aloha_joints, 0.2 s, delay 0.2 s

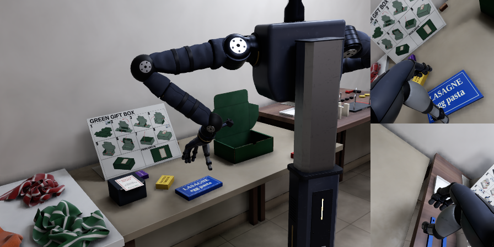R joints 54 69 -75 98 57 -39 28, 548 -362 183, 0 0 -100, 98 20 0, 40, tips 15 19 124, 21 74 125, 4 74 125, -12 75 121, -27 77 110. L joints -30 88 -73 138 -47 -76 139, 118 362 116, 0 0 -100, -91 -41 0, 96, tips 15 13 123, 21 -106 124, 4 -106 125, -12 -107 122, -28 -105 102. Torso joints 830. Base. Camera -1103 656 658, 94 -19 -28, -21 -97 -7
[-0.517, 1.545, -1.272, 2.406, -0.822, -1.323, 2.425, 1.00, 0.015, 0.013, 0.123, 0.021, -0.106, 0.124, 0.004, -0.106, 0.125, -0.012, -0.107, 0.122, -0.028, -0.105, 0.102, 0.936, 1.206, -1.308, 1.711, 0.993, -0.672, 0.493, 0.42, 0.015, 0.019, 0.124, 0.021, 0.074, 0.125, 0.004, 0.074, 0.125, -0.012, 0.075, 0.121, -0.027, 0.077, 0.110, 0.830, 0.000, 0.000, 0.000]

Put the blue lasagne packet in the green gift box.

[-0.477, 1.379, -1.237, 2.187, -0.798, -1.222, 2.414, 1.00, 0.015, 0.013, 0.123, 0.021, -0.106, 0.124, 0.004, -0.106, 0.125, -0.012, -0.107, 0.122, -0.028, -0.105, 0.102, 0.936, 1.207, -1.309, 1.711, 0.994, -0.671, 0.492, 0.42, 0.015, 0.019, 0.124, 0.021, 0.074, 0.125, 0.004, 0.074, 0.125, -0.012, 0.074, 0.121, -0.027, 0.077, 0.110, 0.830, 0.000, 0.000, 0.000]
